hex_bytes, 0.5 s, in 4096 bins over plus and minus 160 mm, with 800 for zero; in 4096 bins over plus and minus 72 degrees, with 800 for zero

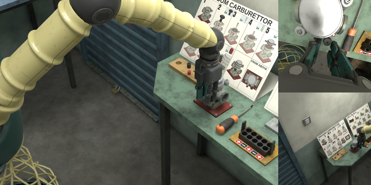R 190 953 1078, 0 100 0, 59 0 -81, 27. Camera 1051, -3 65 76, 100 5 0

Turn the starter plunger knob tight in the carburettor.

8768C17F58017FB1E8BB8
